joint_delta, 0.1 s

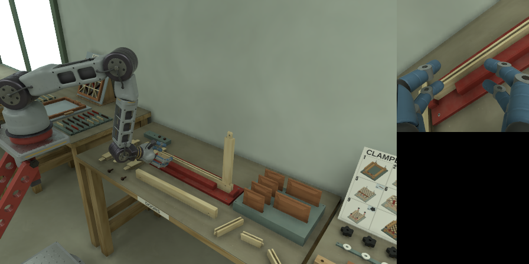R joints 53 70 123 -40 -75 109, 602 -329 118, 90 -15 -42, -34 -83 -44, 63, tips 19 -40 146, 18 40 147, -18 40 147, -18 -40 146. Torso joints 587. Base. Camera -255 -1232 872, 69 56 -45, 63 -77 1

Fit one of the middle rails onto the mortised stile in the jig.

R433453564558584477501t500500500i500501500m500500500r500500500
